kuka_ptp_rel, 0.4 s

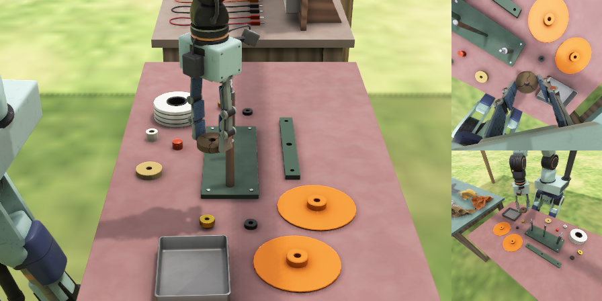R joints 11 22 20 116 -11 44 -35, 450 49 183, 0 0 -100, 78 -63 0, 54. Torso joints 395. Base. Camera 570 -1074 805, -7 86 -50, 100 8 -1

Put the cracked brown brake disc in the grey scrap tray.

PTP_REL {A1 7.07, A2 0.28, A3 -3.69, A4 2.12, A5 1.26, A6 -3.04, A7 4.58}
GRIP(45.2)
